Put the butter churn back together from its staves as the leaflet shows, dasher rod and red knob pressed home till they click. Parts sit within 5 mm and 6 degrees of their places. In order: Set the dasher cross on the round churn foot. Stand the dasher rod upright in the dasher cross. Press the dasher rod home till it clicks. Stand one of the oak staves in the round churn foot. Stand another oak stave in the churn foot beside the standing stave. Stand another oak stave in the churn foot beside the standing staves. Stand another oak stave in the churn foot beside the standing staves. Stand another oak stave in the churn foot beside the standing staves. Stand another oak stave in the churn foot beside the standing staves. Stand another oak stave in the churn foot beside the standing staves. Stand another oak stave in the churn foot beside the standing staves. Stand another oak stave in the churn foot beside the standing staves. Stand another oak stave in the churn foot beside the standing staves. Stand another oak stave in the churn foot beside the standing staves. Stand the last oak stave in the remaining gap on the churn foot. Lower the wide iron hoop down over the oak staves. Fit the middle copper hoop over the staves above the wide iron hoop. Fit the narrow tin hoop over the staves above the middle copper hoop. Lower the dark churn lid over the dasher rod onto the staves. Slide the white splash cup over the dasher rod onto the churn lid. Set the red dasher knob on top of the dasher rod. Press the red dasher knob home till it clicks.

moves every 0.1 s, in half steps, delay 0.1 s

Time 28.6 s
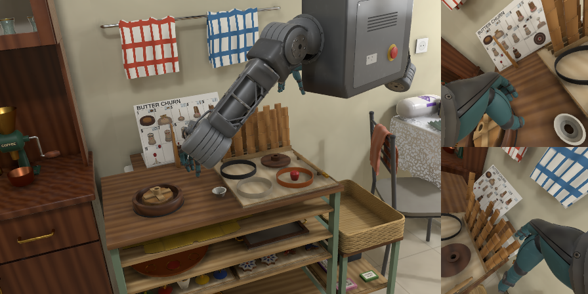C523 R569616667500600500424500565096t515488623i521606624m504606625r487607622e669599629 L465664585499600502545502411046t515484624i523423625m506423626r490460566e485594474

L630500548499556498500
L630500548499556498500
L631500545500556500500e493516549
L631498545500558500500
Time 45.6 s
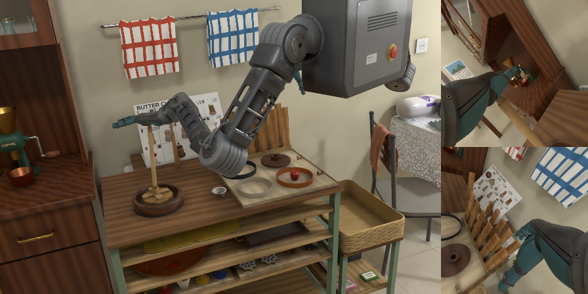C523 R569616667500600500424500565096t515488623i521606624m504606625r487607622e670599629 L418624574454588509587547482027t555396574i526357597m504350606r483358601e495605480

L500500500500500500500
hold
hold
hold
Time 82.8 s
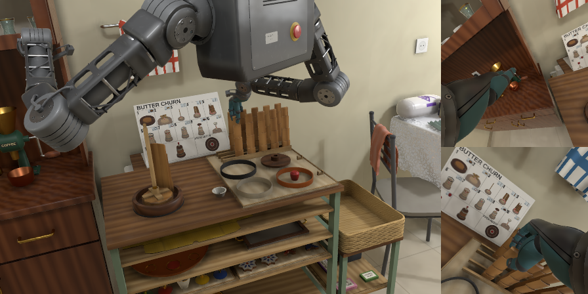C523 R505639656497600507468492595021t515529625i523565626m506565626r490540566e588592575 L362576538500600500562500422027t555396574i526357597m504350606r483358601e410563443

Rt500505500i500494500m500494500
Rt500505500i500494500m500494500
Rt500505500i500493500m500494500
Rt500502499i500497499m500498499
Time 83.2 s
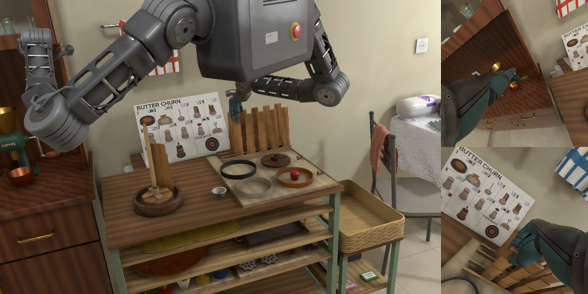C523 R505639656497600507468492595006t515536625i524557626m506557626r490540566e588592575 L362576538500600500562500422027t555396574i526357597m504350606r483358601e410563443

Rt501510496i499496497m499496497r500500499
Rt502517493i498493496m499494496r500500497
Rt502520492i498491496m499492495
R500494500r500500497
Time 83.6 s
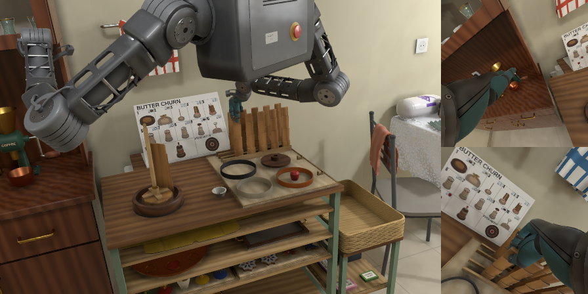C523 R505639656497600507468492595004t515537624i524555625m506555625r490540565e588592575 L362576538500600500562500422027t555396574i526357597m504350606r483358601e410563443

R500474500r500500497
R499450498r500500497e510492513
R491438489500492500500r500500497
R479442472500480500500
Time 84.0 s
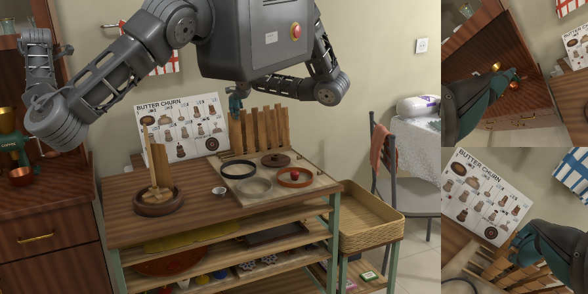C523 R505636656497600507468492595003t515538624i524555625m506555625r490540561e589591576 L362576538500600500562500422027t555396574i526357597m504350606r483358601e410563443

R460464443500462500500r500501497
R445484419502446499500
R433496403503434501500
R426500395501428502500t502518494r500501499
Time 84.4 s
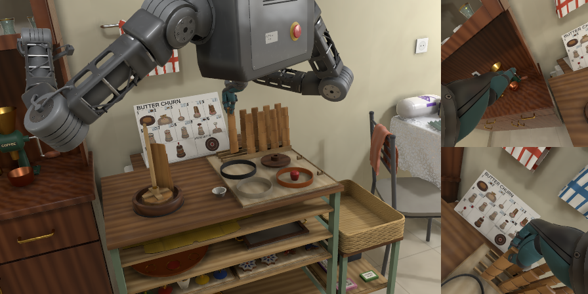C523 R498626646496600507447492584003t515538624i524555625m506555625r490541557e594588579 L362576538500600500562500422027t555396574i526357597m504350606r483358601e410563443

R421502390499426503500
R421502390499426503500
R421500390499426503500m500492496r500501499
R421500390500426504500
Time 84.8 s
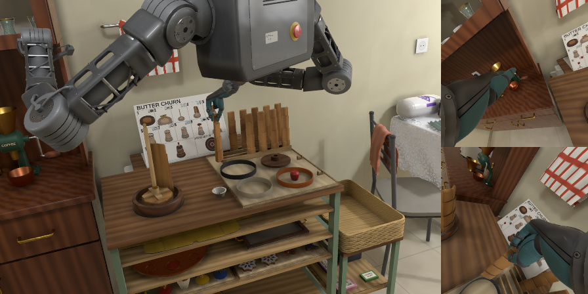C523 R483627624492600505413491548003t515538624i524555625m506555625r490542557e596584589 L362576538500600500562500422027t555396574i526357597m504350606r483358601e410563443

R420500391500426504500
R421502390499426503500
R420500393499428503500
R420502397499432503500
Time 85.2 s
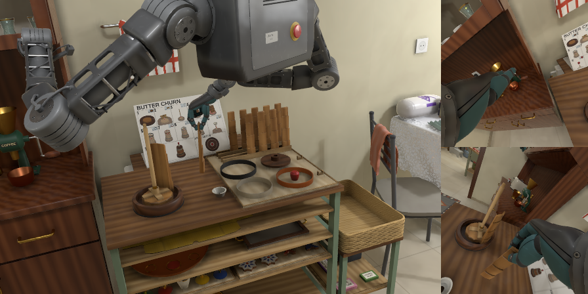C523 R467627602489599501401489499003t515538624i524555625m506556625r490543556e586584602 L362576538500600500562500422027t555396574i526357597m504350606r483358601e410563443

R423504414499448503500
R425506434499466503500
R434508455498482501500
R447508469
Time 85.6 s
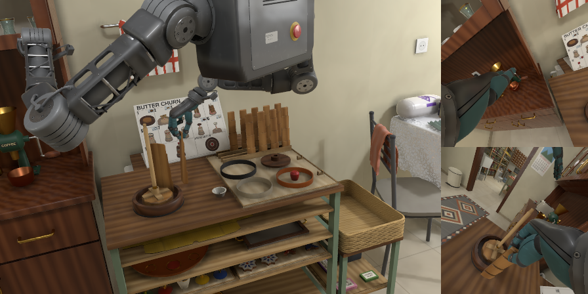C523 R451628584488599497408488463003t515538624i524555625m506556625r490543556e567588606 L362576538500600500562500422027t555396574i526357597m504350606r483358601e410563443

R469504483
hold
R498500501
hold
